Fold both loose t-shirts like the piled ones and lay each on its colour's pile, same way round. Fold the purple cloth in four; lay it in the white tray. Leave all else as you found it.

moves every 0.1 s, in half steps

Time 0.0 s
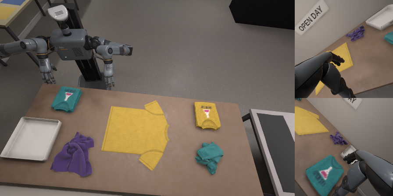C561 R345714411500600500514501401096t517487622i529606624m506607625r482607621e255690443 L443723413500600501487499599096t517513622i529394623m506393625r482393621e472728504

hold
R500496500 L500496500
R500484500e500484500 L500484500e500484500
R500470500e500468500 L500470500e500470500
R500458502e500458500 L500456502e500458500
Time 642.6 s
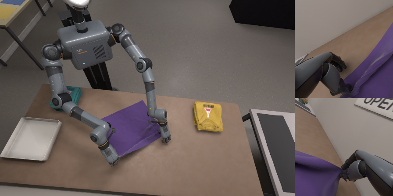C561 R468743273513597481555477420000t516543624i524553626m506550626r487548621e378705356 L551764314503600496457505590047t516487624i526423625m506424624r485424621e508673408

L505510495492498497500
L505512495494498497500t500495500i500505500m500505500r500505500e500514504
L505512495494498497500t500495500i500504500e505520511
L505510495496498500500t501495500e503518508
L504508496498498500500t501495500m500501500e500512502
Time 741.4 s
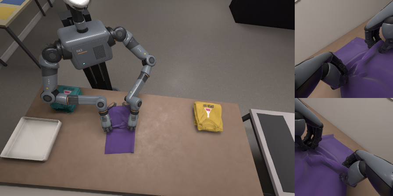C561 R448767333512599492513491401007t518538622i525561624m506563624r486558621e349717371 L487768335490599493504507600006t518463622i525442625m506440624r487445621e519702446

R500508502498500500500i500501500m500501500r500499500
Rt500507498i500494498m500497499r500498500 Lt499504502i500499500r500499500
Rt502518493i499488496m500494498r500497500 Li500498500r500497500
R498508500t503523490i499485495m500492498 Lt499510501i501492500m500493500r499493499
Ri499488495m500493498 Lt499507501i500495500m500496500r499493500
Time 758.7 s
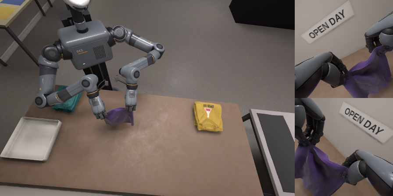C561 R449703334513599493527489404000t517544621i524558624m506559624r487554621e355701353 L486698341492599489489510599000t517458622i524442625m506443624r487448621e532676447

B500500477
B500500465
B500500456
R496500500 L494498499 B500500447
L496498500 B500500439
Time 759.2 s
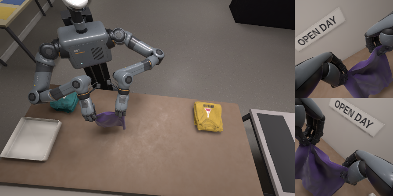C561 R432703329512599491515489402000t517544621i524558624m506559624r487554621e342701360 L470698331490599490503510599000t518458622i524442625m506443624r487448621e530676430

R498498500 L498500500 B500500432
B500500427
R498500500 B500500423
B500500420
R498500502 L498498502 B500500419
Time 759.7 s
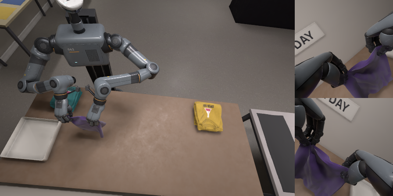C561 R396703326509599488487490401000t517544621i524558624m506559624r487554621e318701381 L433698318488599493529510595000t518458622i524442625m506443624r487448621e518676398

B500500420
B500500422
B500500426
B500500431
Lt502477489 B500500438
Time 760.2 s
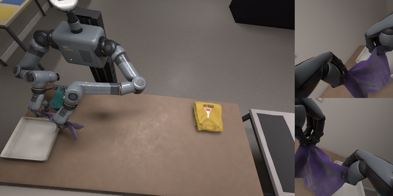C561 R360703334505599486460490409000t517544621i524558624m506559624r487554621e300701409 L393698316486599497555510583000t518458622i524442625m506443624r487448621e497676368

L502500500 B500500447
R502498500 B500500456
B500500466
R504500498 B500500477
L504500498 B500500488
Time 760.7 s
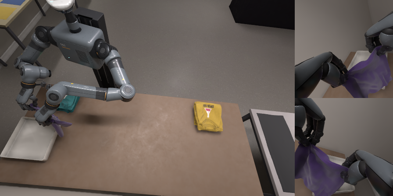C561 R342703343503599486447490416000t517544621i524558624m506559624r487554621e294701425 L372698320486599499567510573000t518458622i524442625m506443624r487448621e482676355

hold
L504498500
R502498500
hold
R500500500
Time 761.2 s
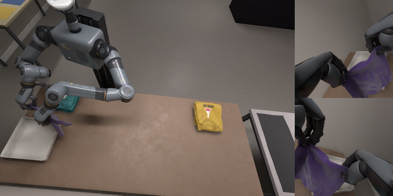C561 R342703343503599486446489416000t517544621i524558624m506559624r487554621e294701425 L372698320486599499567510573000t518458622i524442625m506443624r487448621e482676355

hold
hold
hold
hold
hold
